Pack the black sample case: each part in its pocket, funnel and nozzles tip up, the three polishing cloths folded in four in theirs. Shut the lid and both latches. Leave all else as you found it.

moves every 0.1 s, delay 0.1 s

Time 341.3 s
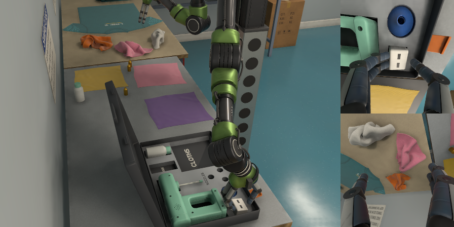C535 R459665751476594524485521403126t500425646i512574647m488574647e534652676 L554714433499600499596501527044t500537645i512475646m488475646e544624507

Li500492500m500491500
L498500501i500491500m500490501
hold
hold
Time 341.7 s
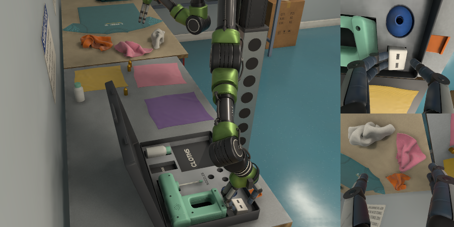C535 R459664751476594524485521403126t500425646i512574647m488574647e534652676 L554714433499600499596501527046t500536645i512473645m488472646e544625508

hold
L497497500
L496494501
L496491500
L496489500i500498501m500501500
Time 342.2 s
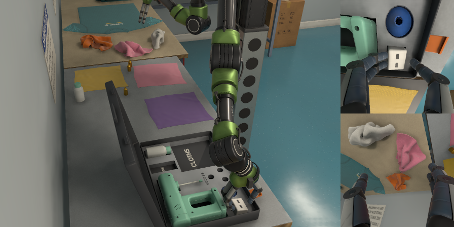C535 R459664751476594524485521403126t500425646i512574647m488574647e534652676 L554713433499600499596501527048t500536645i512472645m488471646e544625508

L497488500i500497502
L497489500m500502500
Li500494502
L499495501i500493501m500499501
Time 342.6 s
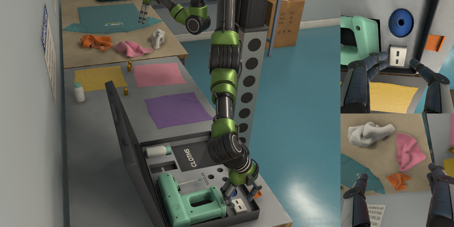C535 R459664751476594524485521403126t500425646i512574647m488574647e534652676 L553710433499600499596501527046t500536645i512472646m488473646e544627510

Li500492500
Li500494499m500499500
Li500495498
Li500495498
Lt500496501i500503501m500503500
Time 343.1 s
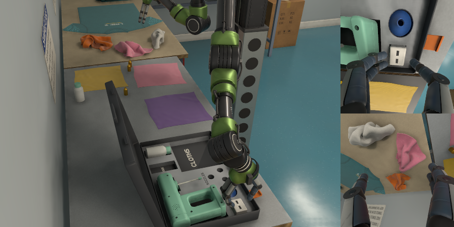C535 R459664751476594524485521403126t500425646i512574647m488574647e534652676 L553710433500600500596501527048t500536645i512471645m488472646e544627510

L501499501t500490501i500502502
L502499501t500495500
L505499502t500495500i500503501
L505498502t500497499i500502500m500502500
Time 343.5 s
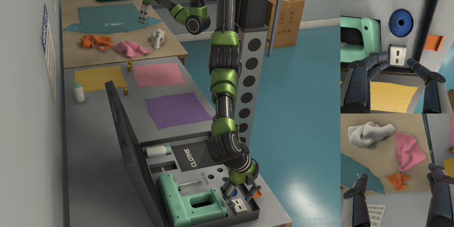C535 R459664751476594524485521403126t500425646i512574647m488574647e534652676 L553710433500600500596500527039t500529645i512472647m488475646e544627510

L504498502t500492498i500505499m500506499
Lt500498500i500502500m500502500
Lt500493499i500507499m500505499
L501499501t500502501i500499500m500497500
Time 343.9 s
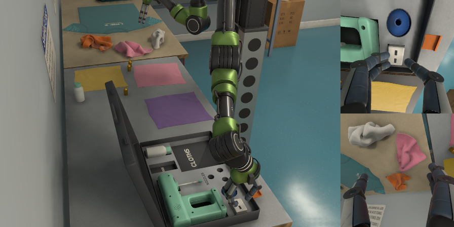C535 R459664751476594524485521403126t500425646i512574647m488574647e534652676 L554709433500600500596500527030t500524645i512476646m488478646e544628511

hold
Lm500496501
hold
L501497501
L501495502
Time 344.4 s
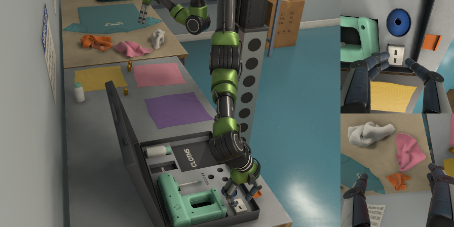C535 R459664751476594524485521403126t500425646i512574647m488574647e534652676 L555709433500600500596500527033t500526645i512475646m488475647e544628511

L500491502
L499487504500501500500
L495483508500503499500
L490481513501504499500
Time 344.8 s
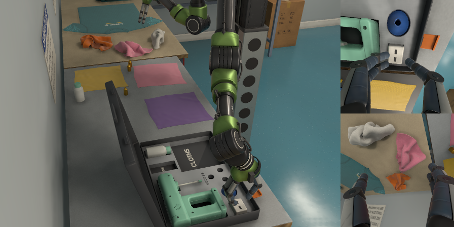C535 R459664751476594524485521403126t500425646i512574647m488574647e534652676 L555707433500600499596500527034t500526645i512475646m488475647e545629512

L484479520501507499500
L478480526501510499500
L471483534501513498500
L465486541502516498500
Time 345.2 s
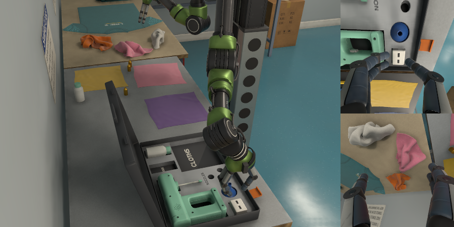C535 R459664751476594524485521403126t500425646i512574647m488574647e534652676 L550701438501600500598499520034t500526645i512475646m488475647e543635520

L461490547502518498500
L459493551502519497500
L458497553502520498500
L459499554502520498500
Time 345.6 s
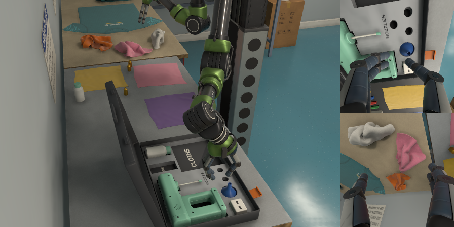C535 R459664751476594524485521403126t500425646i512574647m488574647e534652676 L538698451504600501600496502034t500526645i512475646m488475647e539643534

L460500555501520498500
L461501556501520498500
L462502556501520498500
L462503556502520499500
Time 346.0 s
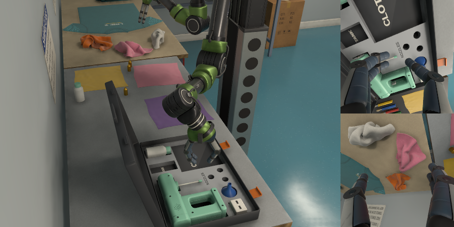C535 R459665751476594524485521403126t500425646i512574647m488574647e534652676 L524698468507600501598493479034t500526645i512475646m488475647e539649550

L462503557502521499500
L463504557502521499500
L464504558501521499500
L465504558501521500500
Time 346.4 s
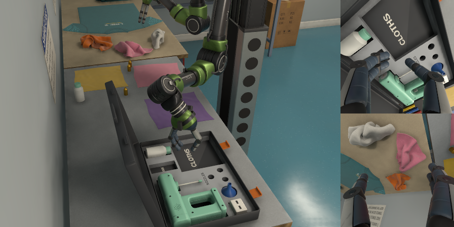C535 R459665751476594524485521403126t500425646i512574647m488574647e534652676 L511699486509600501590492458034t500526645i512475646m488475647e541651563

L465504558501522500500
L465504557502522500500
L465504557502522500500
L466504558502522501500
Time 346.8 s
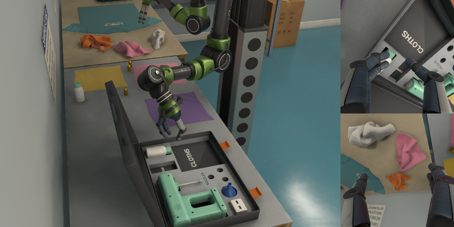C535 R459665751476594524485521403126t500425646i512574647m488574647e534652676 L500700504510599499577491437034t500526645i512475646m488475647e546652571

L467504559502522501500
L467504558502522501500
L467504559502522501500
L467504559502522501500
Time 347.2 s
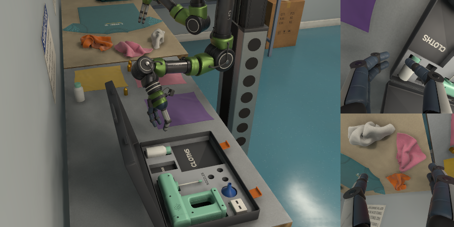C535 R458665751476594524485521403126t500425646i512574647m488574647e534652676 L488701522510599498560492420034t500526645i512475646m488475647e550653575

L468503560502522501500
L469503560502522502500
L469502561503521502500
L470501561503521502500
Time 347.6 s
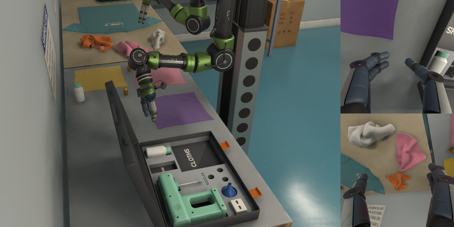C535 R458665751476594524485521403126t500425646i512574647m488574647e534652676 L477703541509600496539493408034t500526645i512475646m488475647e550653575

L470500561503521501500
L471500561502521501500
L472500562502521502500
L473500563502520502500
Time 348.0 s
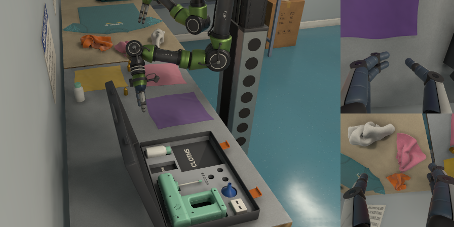C535 R458665751476594524485521403126t500425646i512574647m488574647e534652676 L468703560507600496516495401034t500526645i512475646m488475647e547652575

L474499563503520502500
L474498563503520502500
L475498563503520502500
L475497563502519502500
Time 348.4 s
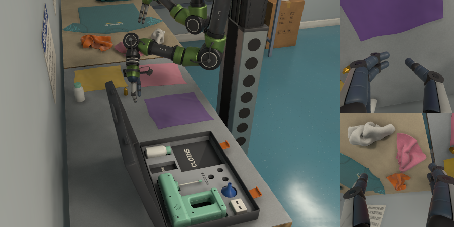C535 R458665751476594524485521403126t500425646i512574647m488574647e534652676 L458703580505600497494497400034t500526645i512475646m488475647e540652577

L476497563502519502500
L477497562502519502500
L480499558503518502500
L482502552503516502500
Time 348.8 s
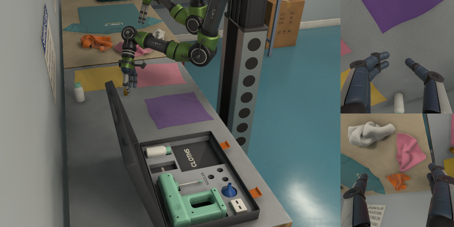C535 R458665751476594524485521403126t500425646i512574647m488574647e534652676 L450702600503600497473498404034t500526645i512475646m488475647e532650583

L486506544502513501500
L489510535502511501500
L492514524
L495517515501505501500
